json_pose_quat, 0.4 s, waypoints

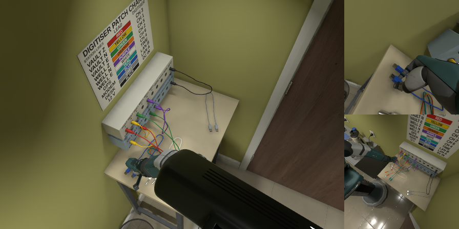R 200 599 866, 0 1 -100, 25 97 1, 3, tips 15 34 125, 16 59 126, 6 44 74. Base. Camera -107 192 2004, 49 29 -82, 46 -89 -4
{"arm": {"position": [0.200, 0.599, 0.866], "rotation": [0.001, 0.126, 0.992, 0.003], "gripper": 0.003, "thumb": [0.015, 0.034, 0.125], "index": [0.016, 0.059, 0.126], "middle": [0.006, 0.044, 0.074]}, "base": [0.000, 0.000, 0.000]}

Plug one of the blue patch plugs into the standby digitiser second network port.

{"arm": {"position": [0.200, 0.599, 0.865], "gripper": 0.000, "thumb": [0.016, 0.045, 0.121], "index": [0.018, 0.048, 0.122], "middle": [0.006, 0.044, 0.069]}}
